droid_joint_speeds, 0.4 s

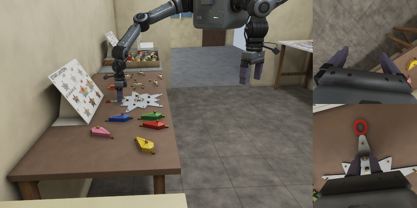R joints 74 17 -117 47 -54 5 -19, 597 -243 24, 6 -4 -100, -57 -82 0, 28. L joints -4 108 -17 129 -62 1 37, 300 450 244, 0 0 -100, 100 0 0, 94. Torso joints 665. Base. Camera 1183 987 545, -53 -75 -39, -81 59 -4

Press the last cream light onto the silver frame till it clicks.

[-0.03, -0.09, -0.03, -0.25, -0.05, 0.25, -0.11, 1.00, 0.00, 0.00, 0.00, 0.00, 0.00, 0.00, 0.00, 0.00, 0.000, 0.000, 0.000, 0.000]
